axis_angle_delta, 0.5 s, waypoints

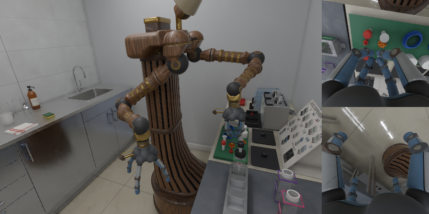R 3 -617 56, 0 0 -100, 0 100 0, 195, tips 0 -110 179, 109 0 179, 0 109 179, -109 0 179. L 406 -224 118, 5 -7 -100, -75 66 -9, 16, tips 0 18 179, 18 0 179, 0 -18 179, -17 0 179. Base. Camera 383 -1243 695, -37 86 -36, 93 36 -9

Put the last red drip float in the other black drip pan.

right position: 0.0 0.0 0.0; rotation: -0.52 -0.85 0.02 0.1; thumb: 0.0 0.0 0.0; index: 0.0 0.0 0.0; middle: 0.0 0.0 0.0; ring: 0.0 0.0 0.0
left position: -1.1 -5.0 -3.7; rotation: -0.07 -0.07 -0.99 7.4; gripper: 1.6; thumb: 0.0 0.0 0.0; index: 0.0 0.0 0.0; middle: 0.0 -0.1 0.0; ring: 0.0 0.0 0.0
base: 0.0 0.0 0.0
